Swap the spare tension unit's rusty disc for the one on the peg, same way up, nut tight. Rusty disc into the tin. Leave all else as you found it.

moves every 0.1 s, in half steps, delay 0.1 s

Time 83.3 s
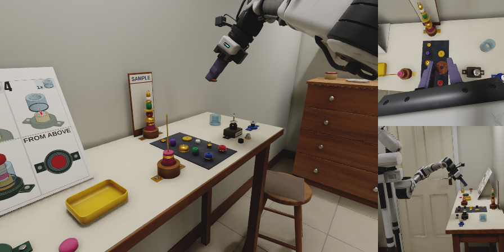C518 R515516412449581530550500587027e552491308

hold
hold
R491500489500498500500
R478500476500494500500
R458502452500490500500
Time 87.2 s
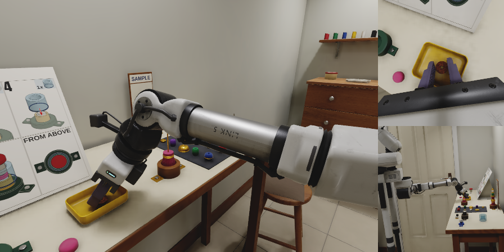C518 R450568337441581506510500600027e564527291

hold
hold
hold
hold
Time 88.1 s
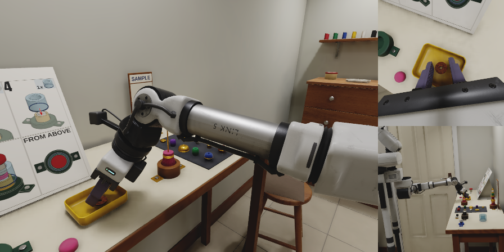C518 R451564337441581506510500600034e563525290

R514410515
R519398519
R521390523
R522390524
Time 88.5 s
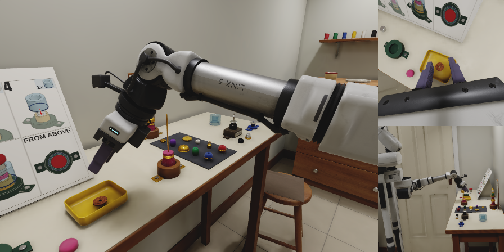C518 R454544340441581506509500600034e563515290

R526394529
R534400535
R549414548500506500500
R561430562498512499500
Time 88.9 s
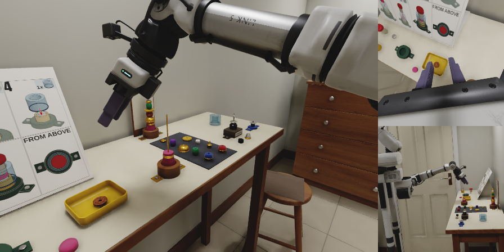C518 R461524348441581506511500599034e563504291

R570454574500520497500
R575474580498524496500
R579492582498524496500
R582498585498524496500
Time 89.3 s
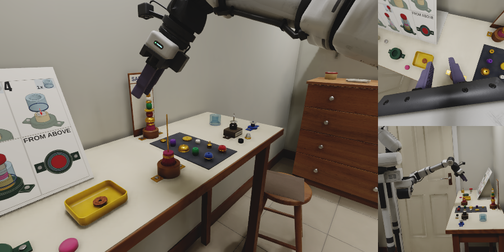C518 R476518363444582513525501597034e564499291

R582502585498524496500e491500509
R582502585498524496500e486504512
R581504586501522496500e484500515
R582506585498522496500
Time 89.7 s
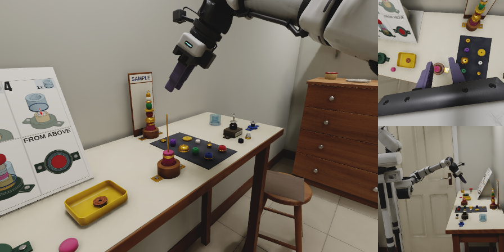C518 R492518381449583521540502591034e562499293

R582506585498524496500
R582510585498524496508
R580512583501524496500
R580514583498524496500
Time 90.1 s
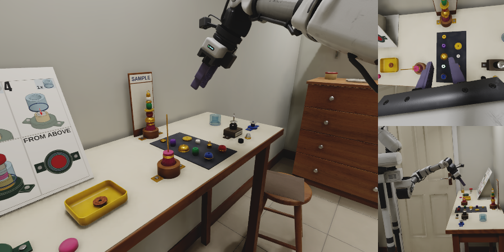C518 R508520398455585528555502584041e557497298

R580516583498524496500
R582520585498524496500
R581522582500524497500
R581524582498524496500
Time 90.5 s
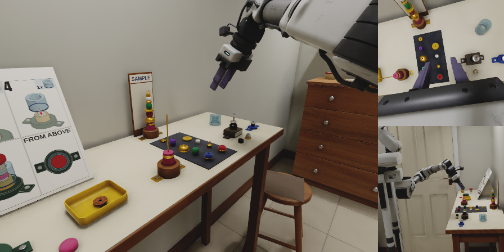C518 R525524414462586533568502574042e551495308

R581526582498524496500
R581526582498524496500
R580530581498526496500
R578538579498526496500e463510577
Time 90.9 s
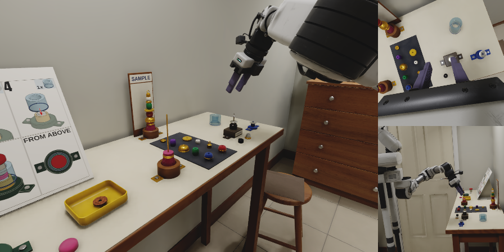C518 R541529431470588537579501561042e543493322

R575550574500522497500
R570560571500514497500
R563570563
R558578557
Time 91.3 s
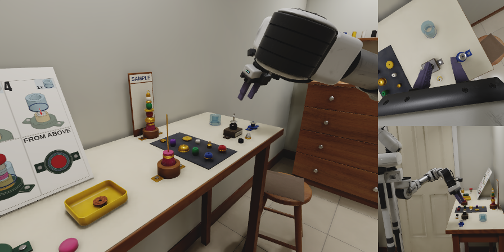C518 R555541445476588540585500552042e537495338

R549580548
R539574541
R529556528
R520536517
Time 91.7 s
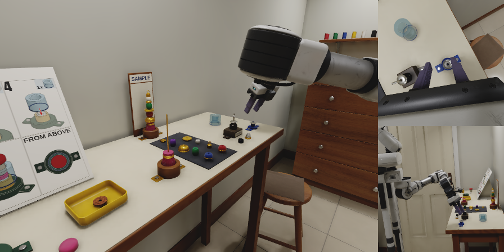C518 R563556454476588540585500552042e534499352

R510516507
hold
hold
R498514499
R498528499
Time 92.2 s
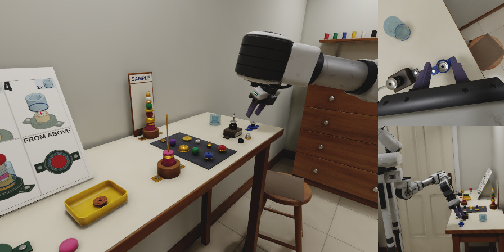C518 R564558455476588540585500552042e534500354

R498536499
R500530500
R500520500
hold
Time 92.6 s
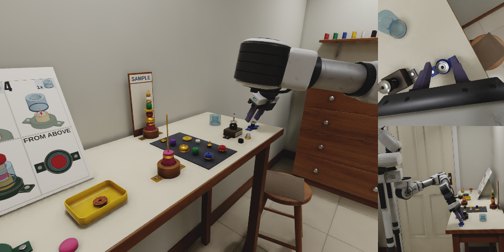C518 R564564455476588540585500552042e533503354

hold
R500500500500500500480
hold
hold
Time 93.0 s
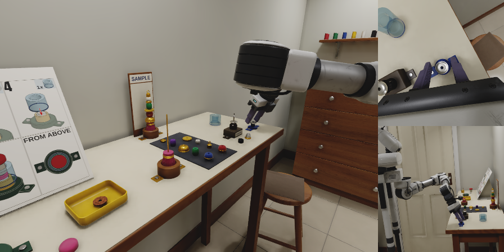C518 R564565455476588540585500552037e533503354

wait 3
R500500500500500500495
hold
hold
R500486500
R500474500
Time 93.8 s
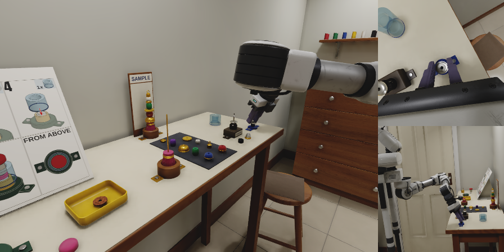C518 R564564455476588540585500552026e533503354

R498462499500498500500
R498454499500494500500
R498440499500486500500
R494428495500480500500
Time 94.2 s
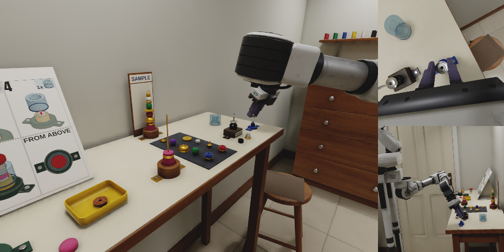C518 R563555455474588539583500556026e534498354

R479436482500480500500
R458456467500480500500
R435482450500480500500
R419498438500482500500
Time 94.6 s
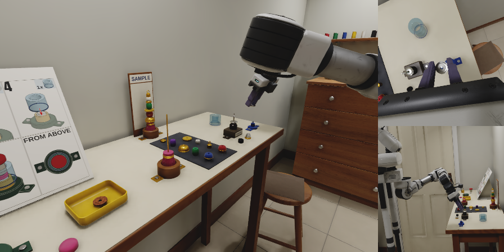C518 R556545449469588535574500567026e536493347

R414506435500484500500
R420506439500486500500
R441506455499488502500
R462504470499492502500
